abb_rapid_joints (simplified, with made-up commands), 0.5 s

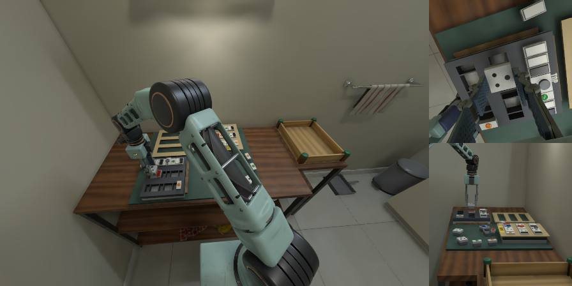R joints -36 47 14 78 -12 57 -36, 448 414 123, -1 -1 -100, 100 -2 0, 43. Torso joints 420. Base. Camera 2 129 709, 71 -5 -70, -8 -100 0
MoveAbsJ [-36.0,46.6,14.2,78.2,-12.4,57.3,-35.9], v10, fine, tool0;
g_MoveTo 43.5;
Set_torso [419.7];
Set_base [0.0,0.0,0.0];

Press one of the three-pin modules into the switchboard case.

MoveAbsJ [-36.5,47.7,14.5,76.8,-12.8,57.0,-36.8], v30, fine, tool0;
g_MoveTo 32.7;
Set_base [0.1,0.0,0.0];
